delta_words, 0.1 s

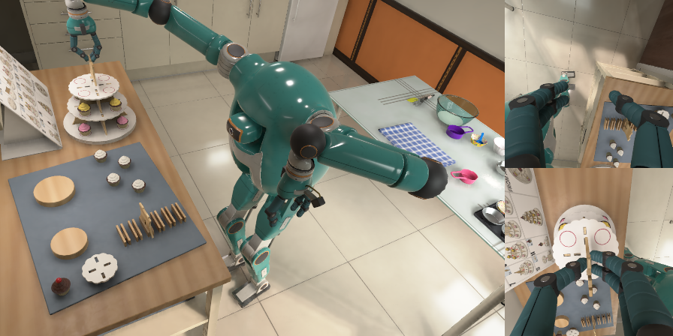R -490 702 1229, 5 100 3, 89 -6 46, 1, tips 0 -9 145, 12 9 146, -12 9 147. L 176 698 579, 0 100 -1, -80 0 -59, 60, tips 0 39 145, 12 -38 147, -12 -38 146. Base. Camera 981, 9 69 72, 99 -13 0

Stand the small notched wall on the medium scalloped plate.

R left 1 down 8 tipaway 0 close 1t500516493i500488495m500487494 L right 0t500500500i500501499m500500500 B500500500
